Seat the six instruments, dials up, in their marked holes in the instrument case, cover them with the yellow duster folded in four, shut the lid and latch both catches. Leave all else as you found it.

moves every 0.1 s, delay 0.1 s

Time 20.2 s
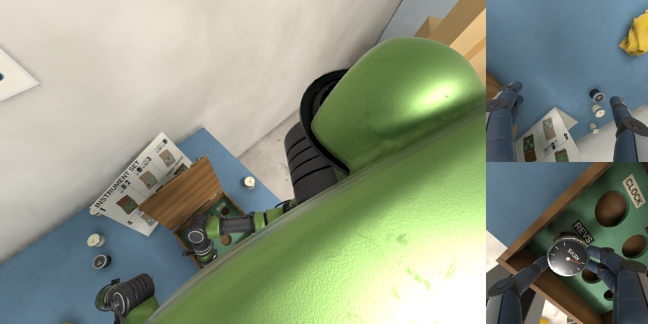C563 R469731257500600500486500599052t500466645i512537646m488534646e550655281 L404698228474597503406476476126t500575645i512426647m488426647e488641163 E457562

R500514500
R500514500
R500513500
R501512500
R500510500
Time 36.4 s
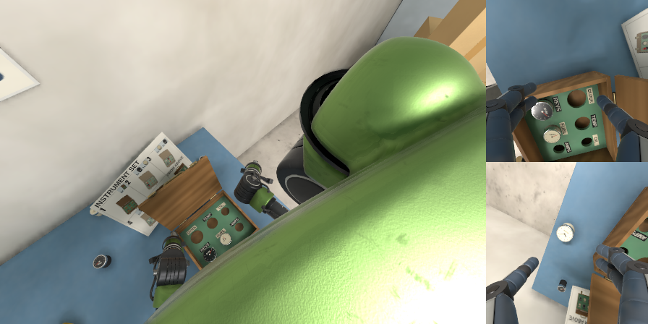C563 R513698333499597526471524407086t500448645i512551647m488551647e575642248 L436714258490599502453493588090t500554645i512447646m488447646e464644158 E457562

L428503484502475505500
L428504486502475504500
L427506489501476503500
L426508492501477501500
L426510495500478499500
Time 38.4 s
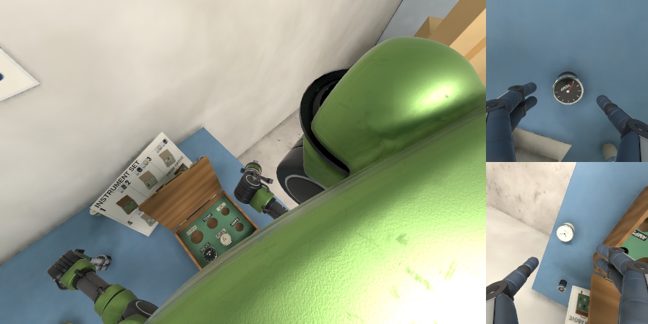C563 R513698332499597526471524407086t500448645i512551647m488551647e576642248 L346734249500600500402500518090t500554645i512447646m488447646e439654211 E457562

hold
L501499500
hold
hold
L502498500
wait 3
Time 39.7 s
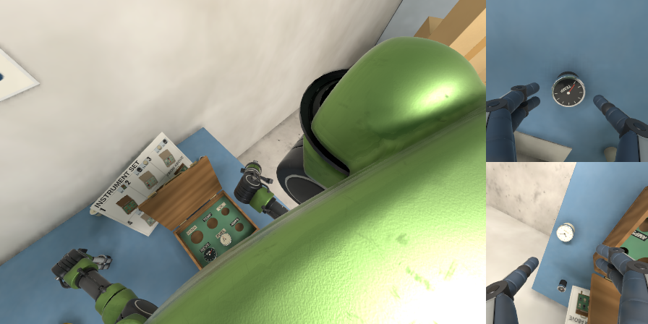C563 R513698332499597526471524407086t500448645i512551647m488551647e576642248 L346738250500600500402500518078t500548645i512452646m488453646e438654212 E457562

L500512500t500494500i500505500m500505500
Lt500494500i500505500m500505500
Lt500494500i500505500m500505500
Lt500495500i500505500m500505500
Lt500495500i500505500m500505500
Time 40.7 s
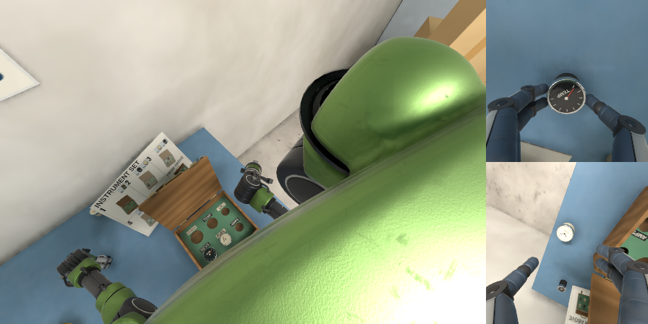C563 R513698332499597526471524407086t500448645i512551647m488551647e576642248 L346741250500600500402500518052t500535645i512465647m488467646e436654213 E457562

Li500499500m500505500
L501495499m500505500
L501487499i500498500m500505500
L501472500t500494499i500505499m500503499
L503454500t500483497i500514498m500510498
L514445501500501500500t500474493i500522495m500517495
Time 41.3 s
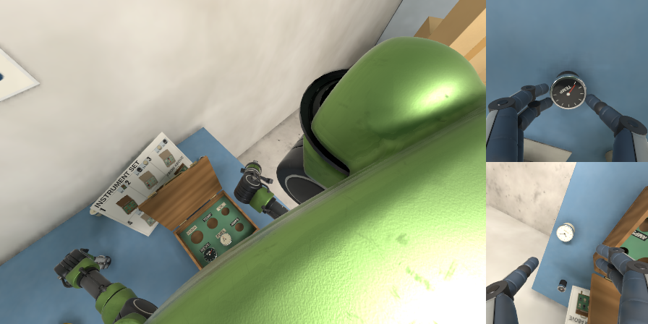C563 R513698332499597526471524407086t500448645i512551647m488551647e576642248 L346736250500600500402500518047t500534645i512467646m488473646e439654211 E457562

L532448504501503499500t500474491i500522494m500520494
L550459505501505499500t500502503i500500502m500501502
L563469507500507500500t500506506i500498504m500497504
L569475507500509500500t500507507i500496505m500496505
L571478508499510500500i500502501m500502501
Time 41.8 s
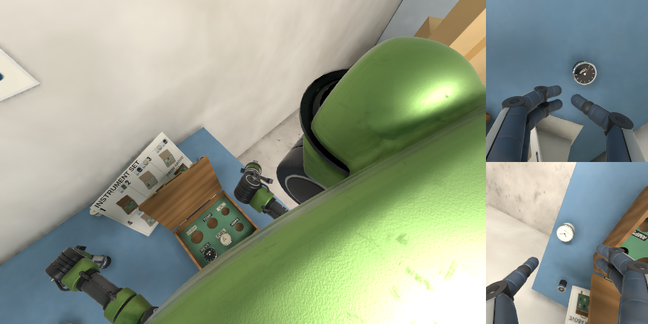C563 R513698332499597526471524407086t500448645i512551647m488551647e576642248 L359718251500600500403499523018t500518643i512481645m488484645e452656206 E457562

L572480507499511501500t500496500i500505500m500504500
L572482507499512501500t500495500i500505500m500505500
L572484507499513501500t500495500i500505500m500505500
L572484507499514501500t500495500i500505500m500505500
L572485508499516501500t500495500i500505500m500505500
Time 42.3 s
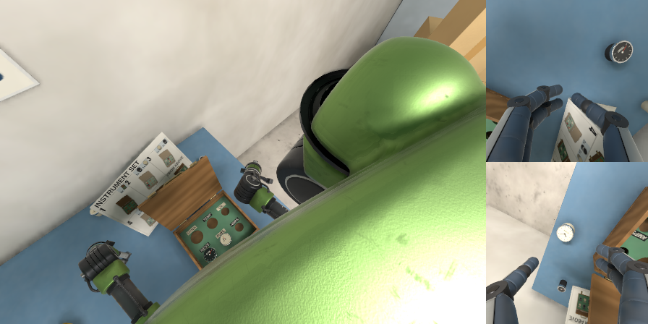C563 R513698332499597526471524407086t500448645i512551647m488551647e575642248 L391709255497600499408498539009t500514646i512486647m488489647e472654188 E457562

L572486509500517501500t500495500i500505500m500505500
L572488511500518501500t500495500i500505500m500505500
L572489513500519500500t500495500i500505500m500504500
L571492516501520499500t500498499i500502499m500502499
L569496521501521499500t500488494i500509496m500510496
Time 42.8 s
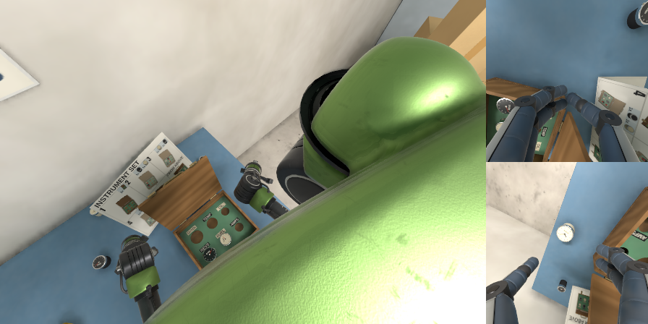C563 R513698333499597526471524407086t500448645i512551647m488551647e575642248 L420704260494600499421496561000t500507646i512493647m488495647e468649169 E457562

L567502528501522498500t500480488i500516492m500517491
L564507535501523497500t500476485i500519490m500520489
L560513540501523497500t500484491i500513494m500514493
L557518544500522497500t500492496i500506497m500508496
L555522546500520497500t500499500i500501500m500502499
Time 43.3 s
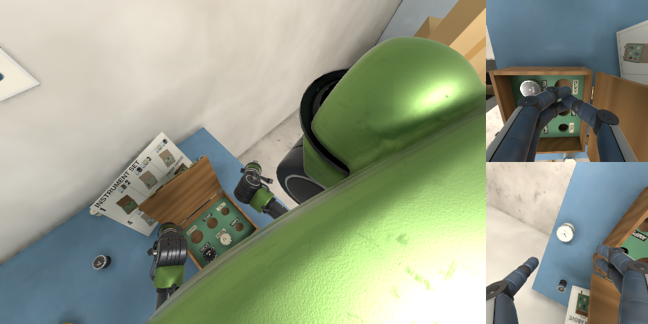C563 R513698333499597526471524407086t500448645i512551647m488551647e575642248 L446705273496600502443496582000t500501642i512498645m488499645e454651173 E457562

L553524547499519497500t500503501i500497501m500499500
L548527543498517497500t500503501m500499501
L539532535498514498500
L527534524499509498500
L515532513
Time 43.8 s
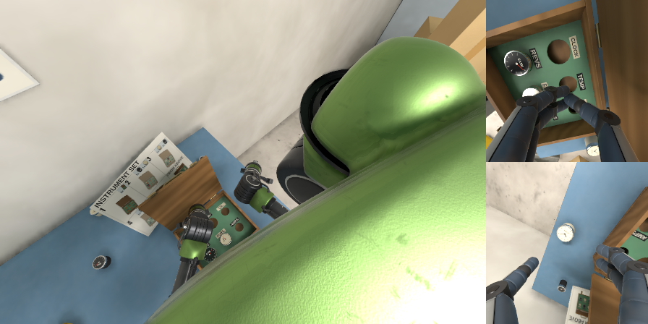C563 R513698332499597526471524407086t500448645i512551647m488551647e575642248 L464715289499600500463499593000t500504644i512495646m488497646e453655188 E457562

L506524505
L502514500
Li500501500
L500502499
hold
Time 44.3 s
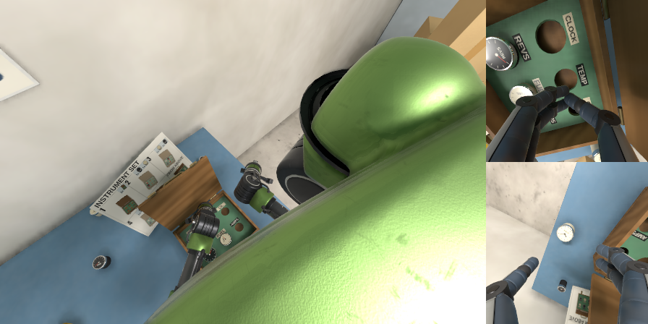C563 R513698332499597526471524407086t500448645i512551647m488551647e575642248 L468724292500600500467500594000t500505644i512495646m488497646e454656193 E457562

hold
Li500501500
hold
hold
hold
L499500499
hold
L499501499
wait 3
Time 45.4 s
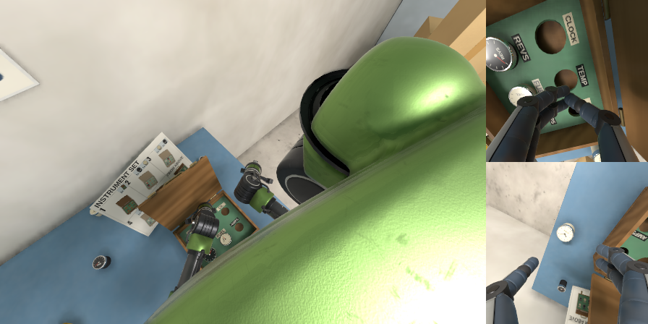C563 R513698332499597526471524407086t500448645i512551647m488551647e575642248 L467724292500600500467500594000t500505644i512496646m488497646e454656192 E457562

L498505501
L497510503
L497515503
L499516502
L500516501
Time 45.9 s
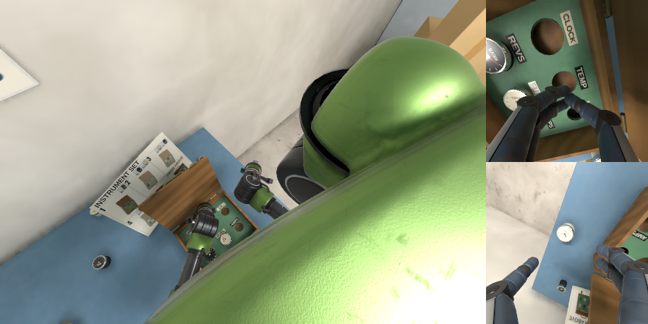C563 R513698332499597526471524407086t500448645i512551647m488551647e575642248 L466729293500600500466500594000t500505644i512496646m488497646e454656194 E457562

L500515500
L500515500
L499515499
L500514500
L500513499
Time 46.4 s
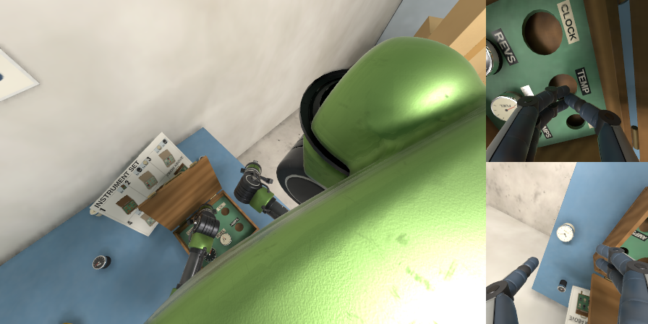C563 R513698332499597526471524407086t500448645i512551647m488551647e575642248 L466735293500600500466500594000t500505644i512496646m488497646e454656195 E457562

L500510499t500499500
L500508499
hold
hold
L500501500
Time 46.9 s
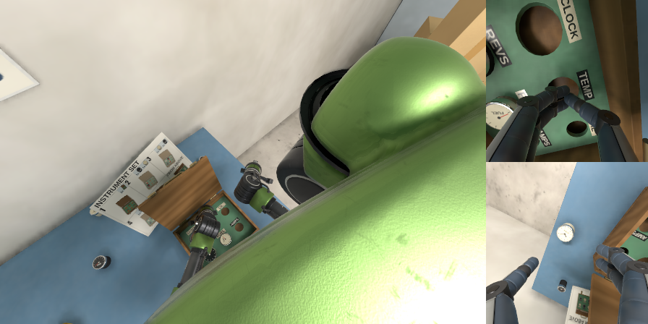C563 R513698332499597526471524407086t500448645i512551647m488551647e575642248 L466738293500600500466500594000t500505644i512496646m488497646e455656196 E457562

hold
hold
hold
R500505510500508503500t500502501 Lt500504501i500497501m500496501
R500512521499518507500t500508500i500495500m500495500 Lt500521503i500482502m500481502
R500520533498529511500t500504500i500497500m500497500 Lt500537503i500467502m500467502
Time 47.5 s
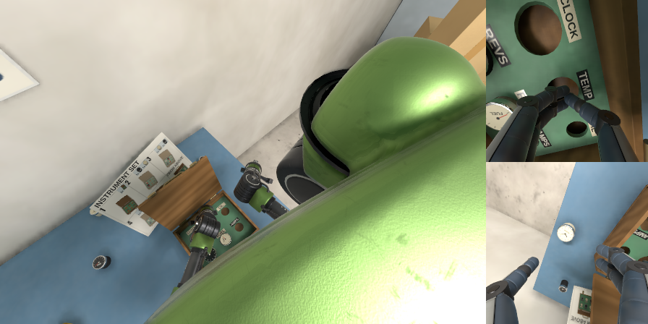C563 R512700335497597525464523410084t500450646i512551647m488551647e571644248 L466738293500600500467500594000t500509645i512492647m488493647e454656196 E457562

R499524540498537514500t500506500i500496500m500495500 Lt500538500i500463500m500464500
R498525542498542515500t500499500m500498500 Lt500529498i500472499
R497525540499544515500i500499500m500499500 Lt500516498i500482498m500479498
R497523535499545515500 Lt500506499m500489498
R496521531499545515500 L500498500t500503500
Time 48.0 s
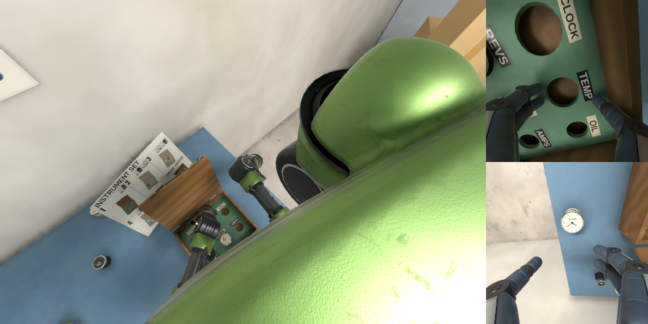C563 R512709350492596525421509439077t500453645i512547647m488547647e556651254 L467738293500600500467500594075t500547646i512455647m488456647e455656196 E457562

R494519527498545515500 L500494500t500503500
R493517524498545515500 L500488500
R491516520498545515500 L500479500
R491514516498545515500 L500469499
R489512513498545515500 L500458499
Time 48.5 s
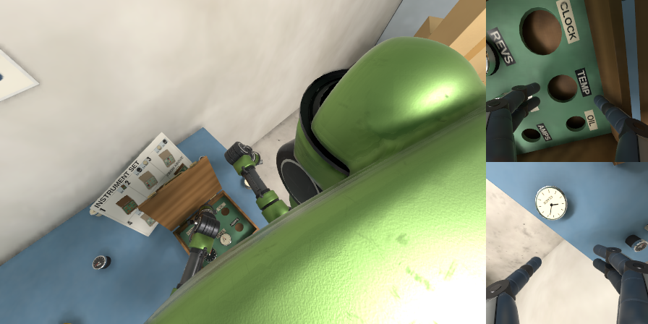C563 R509717360488595530401488499078t500452645i512547647m488547647e543656268 L467734293500600500467500594081t500550646i512452647m488452646e455656195 E457562

R488510511498545516500 L500451498t500499500
R487509509497545516500 L500453499
R486508508497545515500 L501461498
R484507507496545515500 L501475498
R481506507495545514500
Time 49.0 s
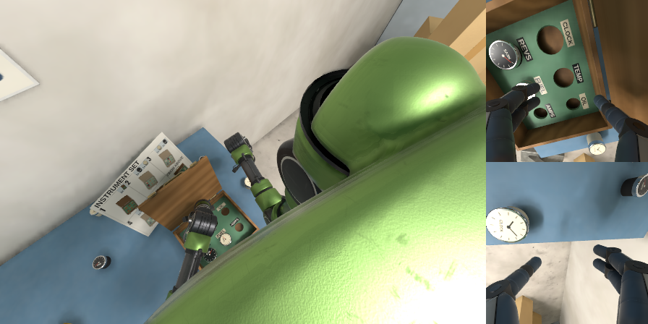C563 R503722365488593535425469559078t500452645i512547647m488547647e537656279 L466716293500600500466500594081t500550646i512452647m488452646e454656192 E457562

R479505506494545513500 L500496499
R477504507494545512500
R475503508493546511500
R473502508493546510500
R470502509492546509500
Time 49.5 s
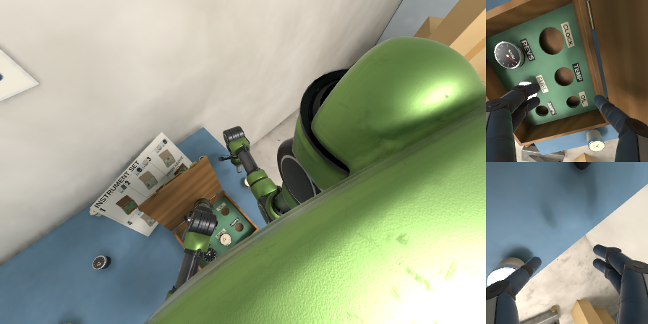C563 R494724368494594533483466593078t500452645i512547647m488547647e532656288 L466715293500600500467500594081t500550646i512452647m488452646e454656192 E457562

R467501510492546508500
R464501512492546507500
R462500512492547506500
R459499512491547506500
R457499512491547506500
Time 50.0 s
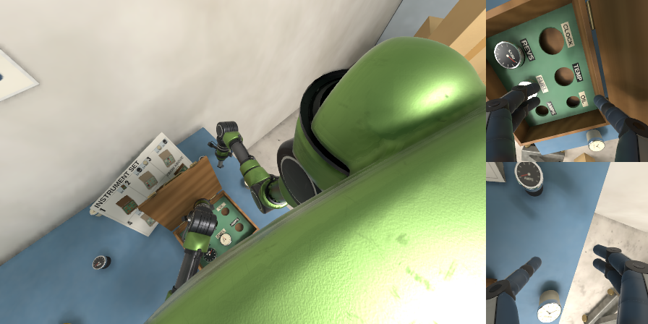C563 R480725373504597523547478585078t500452645i512547647m488547647e526654298 L467715293500600500467500594081t500550646i512452647m488452646e454656192 E457562

R455498511492546506500
R453498511492546506500
R451497510493546507500
R450498509493546508500
R454507506494541508500
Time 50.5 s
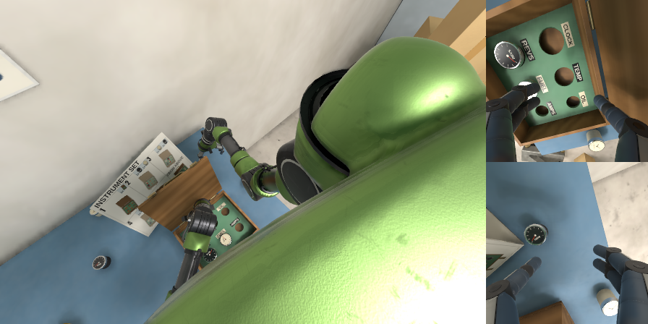C563 R459725378506600505594493533078t500452645i512547647m488547647e517649309 L467715293500600500467500594081t500550646i512452647m488452646e454656192 E457562

R462517504495534507500
R476524502497522505500
R488525501
R497518500
R500510500 L501499499
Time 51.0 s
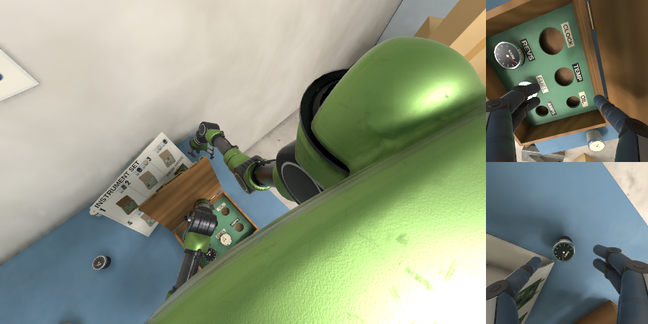C563 R448733379500600499600500503078t500452645i512547647m488547647e512646314 L467715293500600500467500594081t500550646i512452647m488452646e454656192 E457562

hold
R501501499
hold
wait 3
R501499498
hold
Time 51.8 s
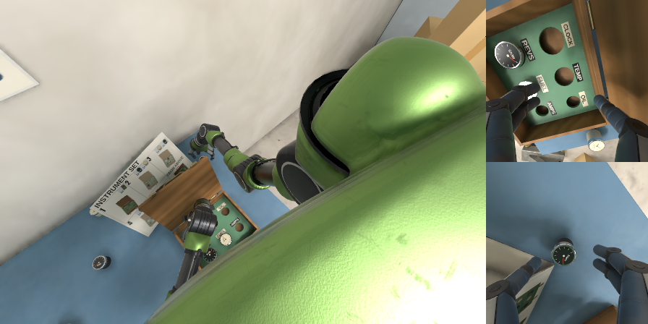C563 R448734379500600500600500503078t500452645i512547647m488547647e512646314 L467714293500600500467500594081t500550646i512452647m488452646e454656192 E457562

hold
hold
hold
R498503498t500505500i500495500m500495500
R497508497
R496514496t500505500m500495500
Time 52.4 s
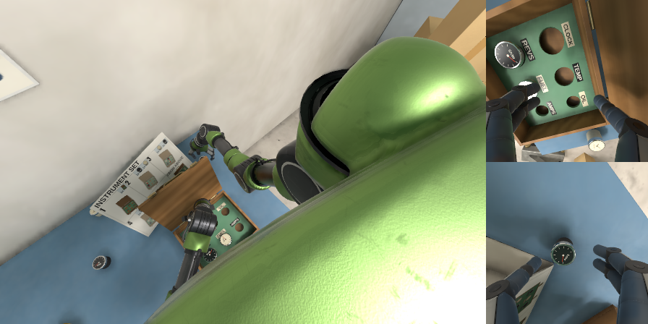C563 R448734379500600500600500503077t500453645i512547647m488547647e512646314 L467714293500600500467500594081t500550646i512452647m488452646e454656192 E457562

R498517497t500505500i500495500m500495500
R499516498t500505500i500495500m500495500
R500511499t500505500i500495500m500495500
R500506499t500505500i500495500m500495500
Rt500505500i500495500m500495500
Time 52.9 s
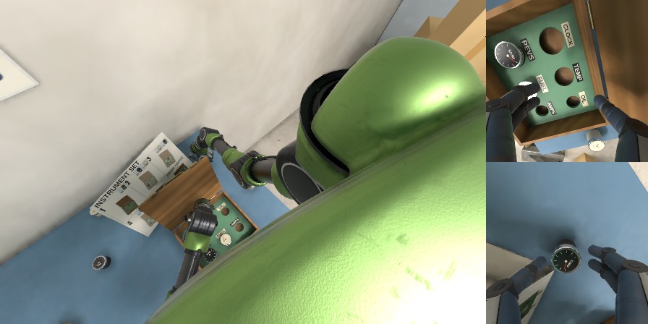C563 R447740378500600499600500503061t500461645i512539647m488539647e510644317 L467714293500600500467500594081t500550646i512452647m488452646e454656192 E457562

Rt500505500i500495500m500495500
Rt500505500i500495500m500495500
Rt500505500i500495500m500495500
Rt500505500i500495500m500495500
Rt500505500i500495500m500495500
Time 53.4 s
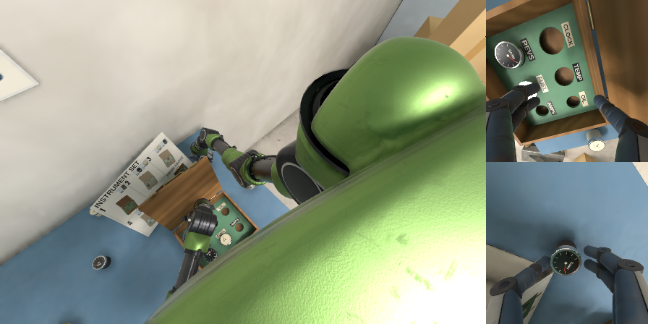C563 R447741378500600500600500503047t500468645i512532647m488532647e509644317 L467714293500600500467500594081t500550646i512452647m488452646e454656192 E457562

Rt500505500i500494500m500495500
Rt500505500i500494500m500495500
Rt500499500i500499500m500495500
R500492499t500501500i500498500m500499500
R500479499t500511497i500491498m500492498
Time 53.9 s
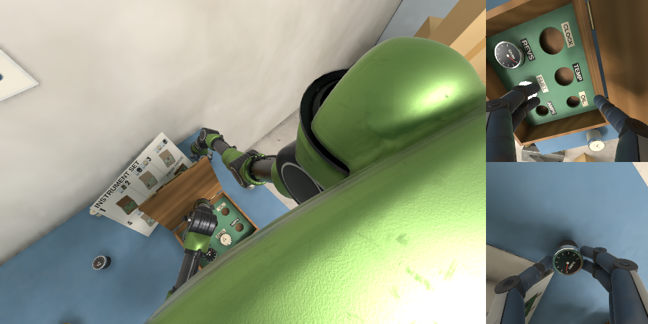C563 R447741378500600500600500503039t500471646i512528647m488526647e509644317 L467714293500600500467500594081t500550646i512452647m488452646e454656192 E457562

R500463499t500523492i500483495m500486495
R501450498t500528488i500478492m500480493
R501452498t500525489i500478492
R501467498t500525490i500476492m500480493
hold
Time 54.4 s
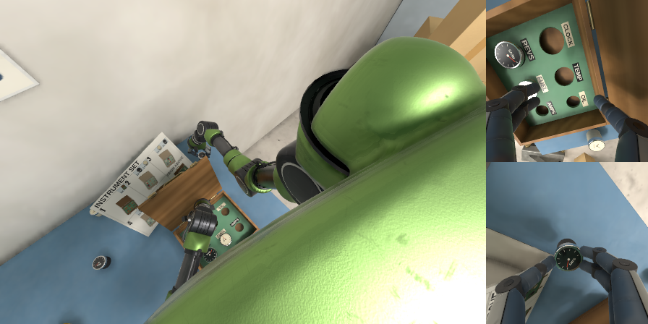C563 R447726378500600500600500503033t500476644i512527647m488525646e514648311 L467714293500600500467500594081t500550646i512452647m488452646e454656192 E457562

hold
hold
hold
R501499499 B500501499
B498508491
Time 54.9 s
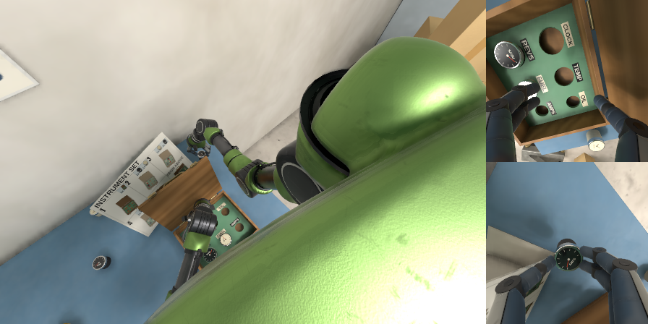C563 R447724378500600500600500503033t500476644i512527647m488525646e514648310 L467714293500600500467500594081t500550646i512452647m488452646e454656191 E457562

B496521477
B494535461
B492547449
B491555441
B491558437
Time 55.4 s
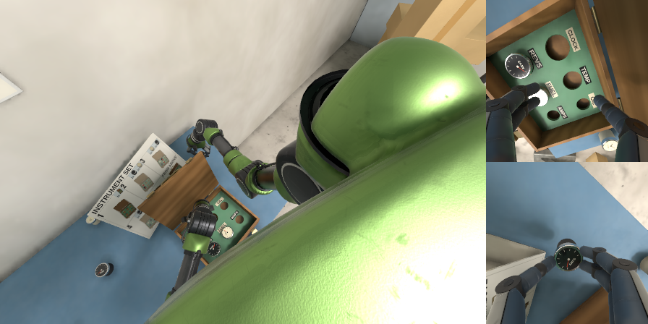C563 R446724377500600499600500503033t500476644i512527647m488525646e513648311 L466714291500600500467500594081t500550646i512452647m488452646e455656191 E457562

B491555438
B492549445
B494539456
B496526470
B498512487
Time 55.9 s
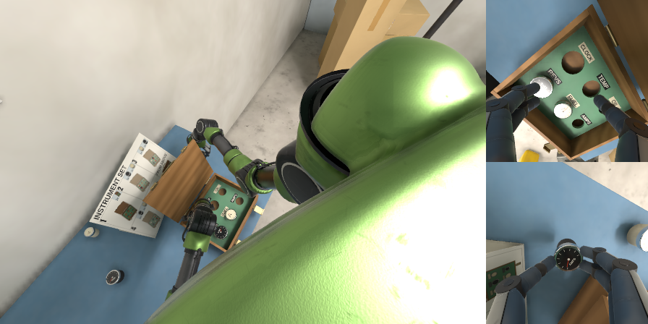C563 R448724379500600500600500503033t500476644i512527647m488525646e515648312 L467714294500600500467500594081t500550646i512452647m488452646e455656194 E457562

hold
hold
hold
Rt500524491i500476491
hold
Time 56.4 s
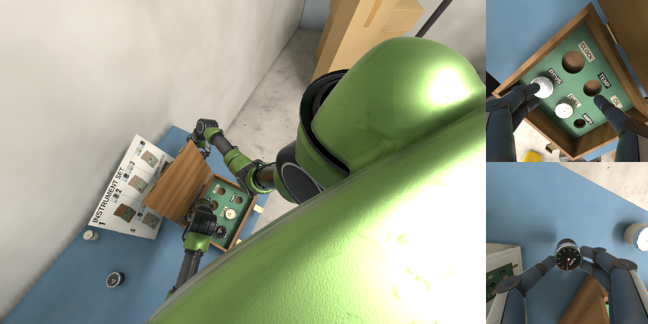C563 R447724378500600499600500503033t500476644i512527647m488525646e513648309 L466714292500600500467500594081t500550646i512452647m488452646e454656191 E457562

hold
hold
hold
hold
R513493500498503501500
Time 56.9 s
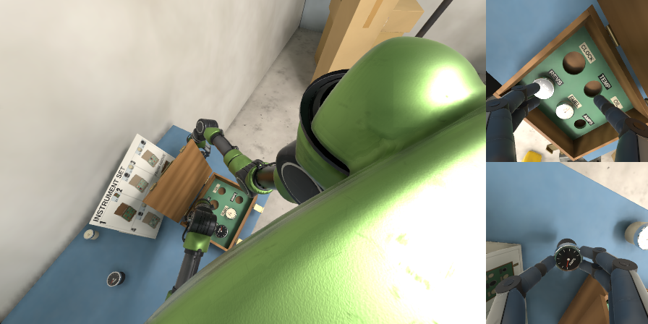C563 R447724378500600500600500503033t500476644i512527647m488524646e514648310 L467714293500600500467500594081t500550646i512452647m488452646e454656192 E457562

R527486499495506502500
R544478496493510503500
R555474491492513503500
R560474482492516502500
R560477473494517501500
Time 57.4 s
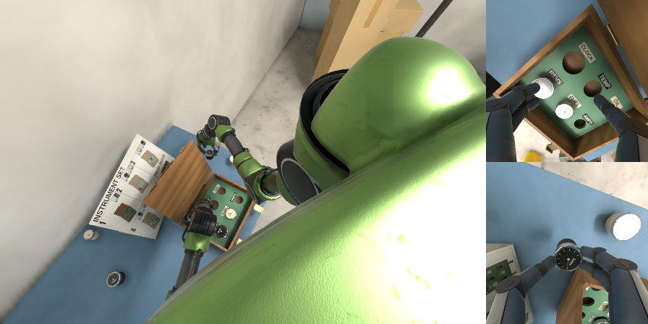C563 R464716376495600491599504488033t500476644i512527647m488524646e524653302 L467714293500600500467500594081t500550646i512452647m488452646e454656192 E457562

R554479461497516499500
R546480451500515497500
R536478442502514495500
R529477437503514494500
R523477434503513494500
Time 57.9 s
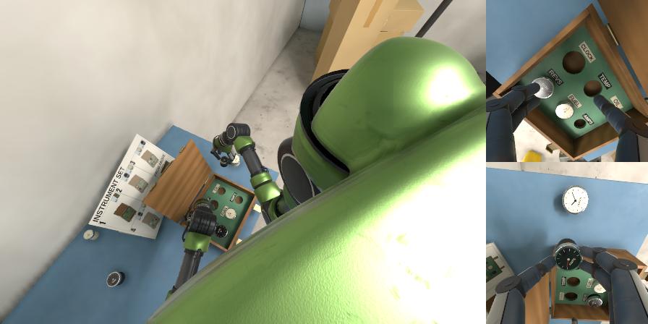C563 R482708357497600492594500467033t500476644i512527647m488524646e537656277 L467714293500600500467500594081t500550646i512452647m488452646e454656192 E457562

R521480434503513494500
R521491434503514495500
R523505436503516497500
R526521440503516499500
R526533447504516501500
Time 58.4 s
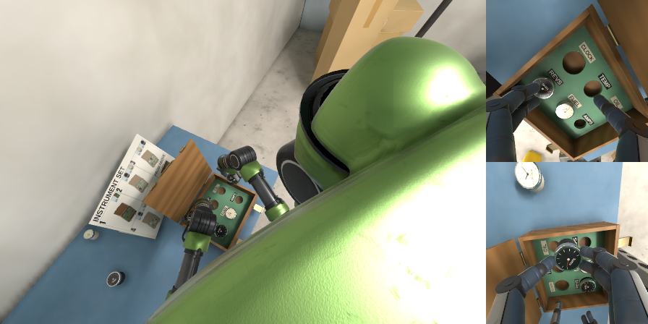C563 R492706331502600496585497448033t500476644i512527647m488524646e555651253 L467714293500600500467500594081t500550646i512452647m488452646e454656192 E457562

R522541458503512501500
R516543471503509501500
R509538484
R504530493
R501519497
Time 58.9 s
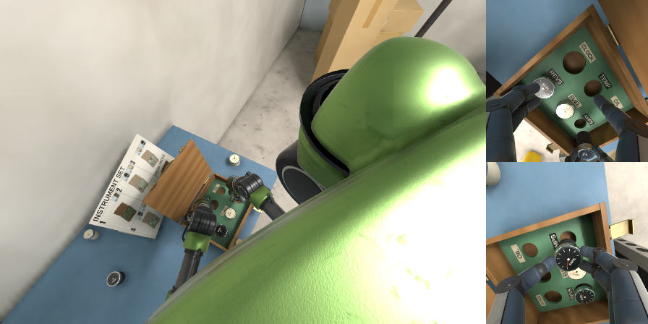C563 R498722320500600500578500438033t500476644i512527647m488524646e565645245 L466714293500600500467500594081t500550646i512452647m488452646e454656192 E457562

hold
hold
hold
hold
R502507501
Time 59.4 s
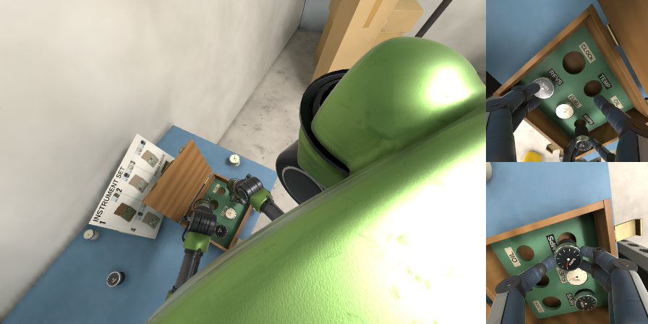C563 R498724319500600500578500438033t500476644i512527647m488524646e565645245 L466714293500600500467500594081t500550646i512452647m488452646e454656192 E457562

R503514502
R502519502
R501518501
R500517500t500523492i500476491m500480493
R500516500
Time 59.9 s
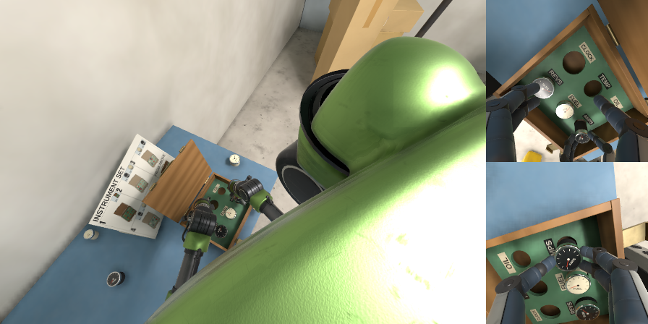C563 R498731320500600500578500438033t500475644i512527647m488524646e563646246 L467714293500600500467500594081t500550646i512452647m488452646e454656192 E457562

R500515500
R501514499
R501513499
R500512500
R500510500
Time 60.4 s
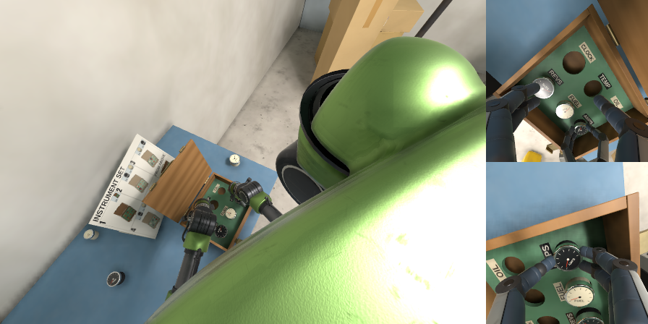C563 R498737320500600500578500438033t500475645i512526646m488524646e562647247 L466714293500600500467500594081t500550646i512452647m488452646e454656192 E457562

R500508500
hold
hold
hold
Rt500519494i500483495m500486496 L491500490500496500500t500504500i500496500m500496500
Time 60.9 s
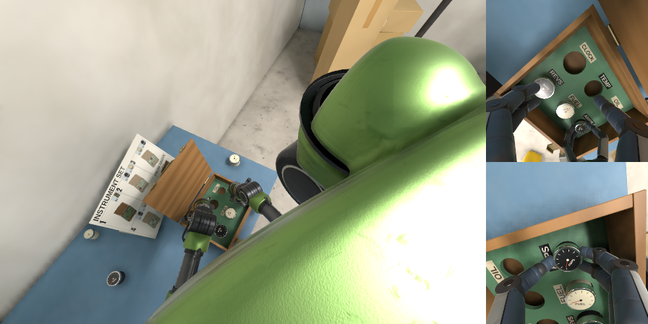C563 R498737321500600500578500437033t500475645i512526646m488523645e561647249 L466714293500600500467500594081t500550646i512452647m488452646e454656193 E457562

R501507499t500507498i500494499m500495499 L482500478500492500500t500505500i500495500m500495500
Rt500499500i500501500m500501500 L470501463500486500500t500504500
Rt500498500i500501500m500501500 L462501454500483500500
Rt500497500i500503500m500503500 L455501450501481500500
Rt500497500i500503500m500503500 L451501449501481500500
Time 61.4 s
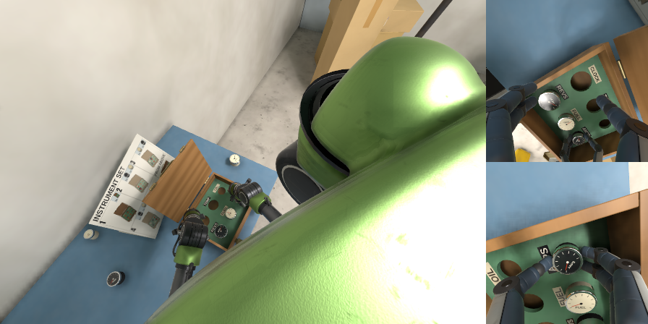C563 R498739320500600500578500438039t500472645i512529646m488526646e562647248 L455715279501600501450500587089t500554646i512447647m488447646e453653178 E457562

Rt500486500i500513500m500514500 L448502452500481501500
R500500499t500482500i500517500m500518500 L445504455500481501500
R500496500t500481500i500518500m500519500 L441505461500482500500
R500490500t500491500i500514500m500515500 L438505466500482500500
R501479500t500500501i500503501m500504501 L436505470500482500500
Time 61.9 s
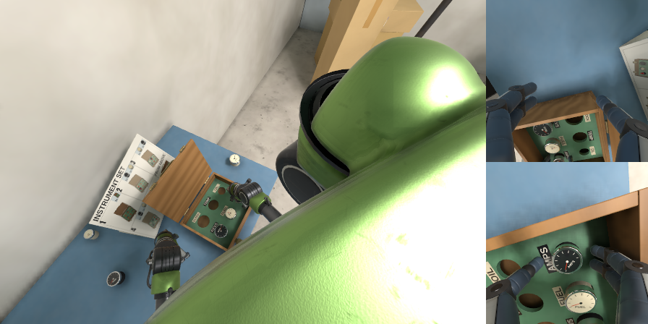C563 R498738320500600500578500438074t500454645i512545646m488544646e562647249 L434716263501600501431500572089t500554646i512447647m488447646e463649166 E457562

R501469500t500504501i500496501m500497501 L434505473500481501500
R500458500i500493501m500494501 L433505474500480501500
R500451500t500502500i500495500 L432505474499479501500
R500453500 L432505473499478501500
R500461500 L433506471499477501500
